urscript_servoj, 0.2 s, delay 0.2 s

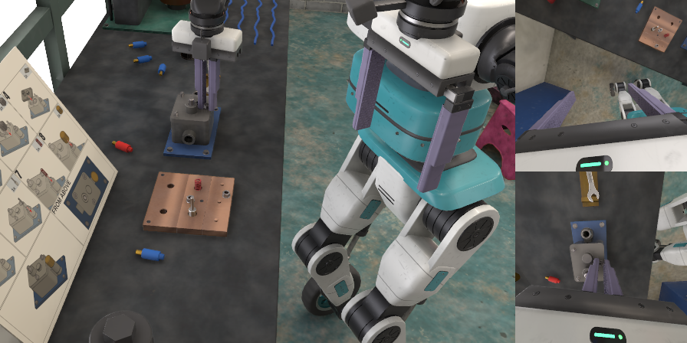R joints 97 49 -93 113 -85 90 15, 417 -199 84, 0 0 -100, -76 66 0, 12. L joints -24 125 53 103 127 -103 41, 370 310 305, 0 0 -100, 0 -100 0, 128. Torso joints 341. Base. Camera 802 740 727, -37 -68 -63, -90 44 6
servoj([1.6926, 0.8487, -1.6299, 1.9708, -1.4824, 1.5703, 0.2634]) # right
rq_move(231) # right
servoj([-0.4262, 2.1799, 0.9318, 1.8005, 2.2181, -1.7968, 0.7092]) # left
rq_move(0) # left
set_torso([0.341])
set_base([0.000, 0.000, 0.0000])

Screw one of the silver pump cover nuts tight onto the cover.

servoj([1.7113, 0.8492, -1.6534, 1.9716, -1.4744, 1.5554, 1.0250]) # right
rq_move(255) # right
set_base([0.000, 0.000, -0.0002])
